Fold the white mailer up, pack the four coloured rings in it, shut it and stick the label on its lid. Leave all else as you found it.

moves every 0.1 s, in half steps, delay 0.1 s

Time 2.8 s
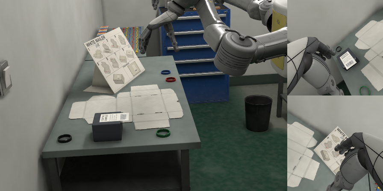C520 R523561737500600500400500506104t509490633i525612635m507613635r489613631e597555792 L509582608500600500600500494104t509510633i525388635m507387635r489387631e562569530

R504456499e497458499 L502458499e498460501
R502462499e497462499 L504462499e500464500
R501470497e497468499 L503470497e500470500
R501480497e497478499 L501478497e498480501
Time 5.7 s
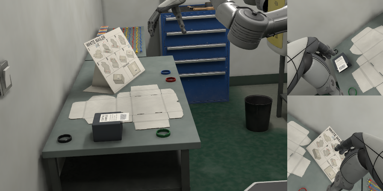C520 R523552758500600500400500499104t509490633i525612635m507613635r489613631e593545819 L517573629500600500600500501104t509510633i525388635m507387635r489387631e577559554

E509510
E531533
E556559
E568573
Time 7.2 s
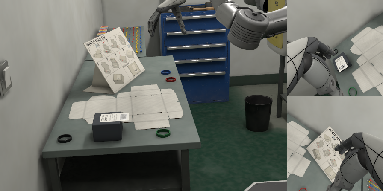C520 R523552758500600500400500499104t509490633i525612635m507613635r489613631e593545819 L517573628500600500600500501104t509510633i525388635m507387635r489387631e577559554

R498520464476502494500e492510496
R496526450466504490500e492518498
R499530436454506484500e492522498
R499530422442510478500e490530498
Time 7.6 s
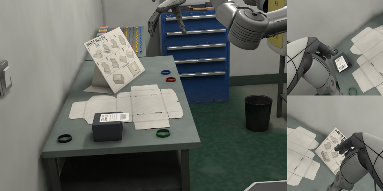C520 R522557748507598479400507500104t509490633i525612635m507613635r489613631e591548818 L517573628500600500600500501104t509510633i525388635m507387635r489387631e577559554

R497528416432518471500e488536496
R493522412422526461500e488544496
R487512414412532451500e488550494
R473502424405542439500e490558496
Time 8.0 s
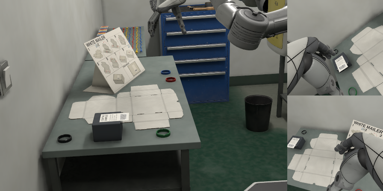C520 R521562730520576438404528505104t509490633i525612635m507613635r489613631e590554818 L518573628500600500600500501104t509510633i525388635m507387635r489387631e577559554

R452498442399552425500e494564496
R428500469395560411500e498566496
R402516503391568399500e502572496
R382536531391574391500e504574494
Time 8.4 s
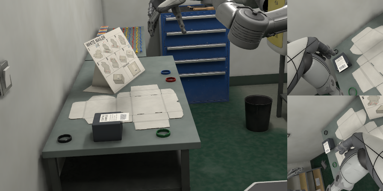C520 R510559715509502400436576495104t509490633i525612635m507613635r489613631e589566817 L517573628500600500600500501104t509510633i525388635m507387635r489387631e577559554

R382552547393574389500e500572488
R398556541393566391500e494566482
R424548521393556397500
R448540498395548403500
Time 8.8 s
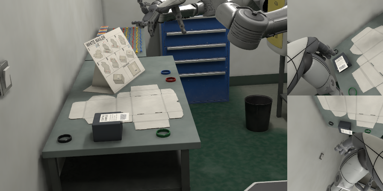C520 R482566725438452438493582443104t509490633i525612635m506613635r489613631e589581815 L517573628500600500600500501104t509510633i525388635m507387635r489387631e577559554

R468538482397542407500
R482542476397538409500
R492544478399538411500e476540462
R498536486407540417500e474522466
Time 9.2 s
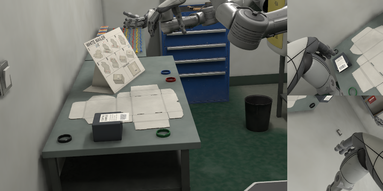C520 R471579724400495498502504400104t509490633i525612635m506613635r489613631e584594806 L517573628500600500600500501104t509510633i525388635m507387635r489387631e577559554

R500522500421542429500e474510470
R502526514433544435500e476504474
R504548528445548438500e480504478
R508580538453550436500e484506480
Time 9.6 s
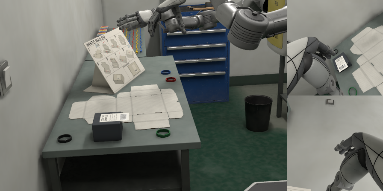C520 R471588727416552516459459419104t509490633i525612635m506613635r489613631e580596801 L517573628500600500600500501104t509510633i525388635m507387635r489387631e577559554

R516604542461550432500e488512480
R526614540469548434500e492518480
R538610534475544438500e494518482
R544598528480540444500e494512486
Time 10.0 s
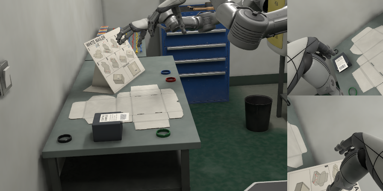C520 R476614735459589519417471453104t509490633i525612635m506613635r489613631e579599798 L517573628500600500600500501104t509510633i525388635m507387635r489387631e577559554

R546580520486534452500e492508486
R544562514490528460500e494508488
R536546510494522470500
R528530508496516478500
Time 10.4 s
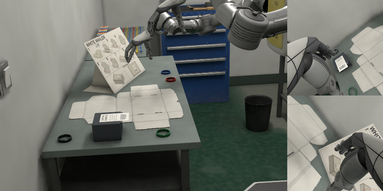C520 R486630739492599515403496475104t509490633i525612635m506613635r489613631e578601797 L517573628500600500600500501104t509510633i525388635m507387635r489387631e577559554

R518516504498508486500
R510506502
R504500500
hold
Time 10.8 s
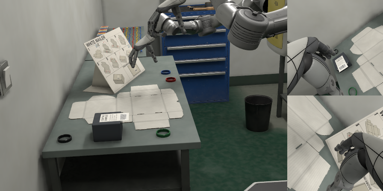C520 R491635740505599513402507482104t509490633i525612635m506613635r489613631e578602796 L517573628500600500600500501104t509510633i525388635m507387635r489387631e577559554

hold
hold
R502498500500502500500
R500502500t500502501i500498501m500498500r500498500 L500512504t500498501i500502501m500502500r500503500
R496512500t500503501m500499500r500496500 L492550510496496498500t500497501m500501500r500504500
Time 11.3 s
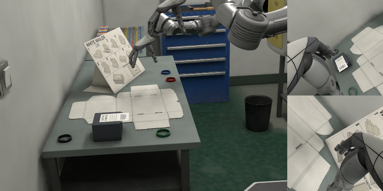C520 R490635740505599513402507483104t509490633i525612635m506612635r489613631e578602796 L517574628500600500600500501104t509510633i525388635m507388635r489387631e577560554

R492522498t500517503i500491502m500494500 L482586516492494498500t500483503i500509502m500505500
R488526498t500502500i500501500m500498500r500499500 L476600518490494498500t500498500i500499500m500502500
R488526500t500504500i500502499r500499500 L476602516490494496500t500497500i500498499
R492524498t499515501i500496501m500495501 L480600516490492496500t499485501i500504501m500505501
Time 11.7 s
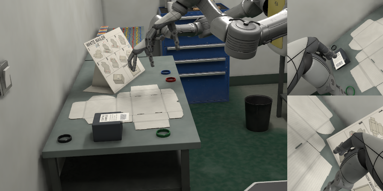C520 R488640740505599513402507483092t510499635i525605637m506609635r489610631e578604794 L513592631503600494600497505092t510501635i525395637m506391635r489391631e574568558

R492524496t499496499i500505499m500499500 L482600518490492498500t499504499i500496499m500501500
R490524496m500501500 L482600520492494498500i500493498m500499500
R490524498i500506498 L480600520492494498500i500494498e486548534
R490524498 L478600516492494498500m500499500e488544534
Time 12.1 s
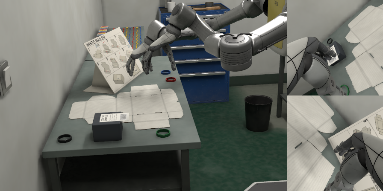C520 R485646739505599513402507483097t509495634i524607636m506609636r489609631e577607791 L507617635507599486599495512097t509505634i524392636m506391636r489391631e570582566

R488524498 L474598514494496500500e492548534
R490524500 L470598510494496500500e494548534
R490524502 L466596502494496500500e494544536
R492524502 L460592492494496500500e496540534
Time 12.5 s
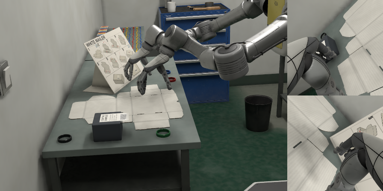C520 R482652739505599513402507483096t509494634i524604637m506609636r489609631e577608789 L502637637509598482599494515096t509506634i524396637m506391636r489391631e568589572

R494524502 L454590482494496498500e496534532
R496526500 L446580470496496500500e494528530
R496524500 L450564466496496500500e496520524
R500512500 L472534478
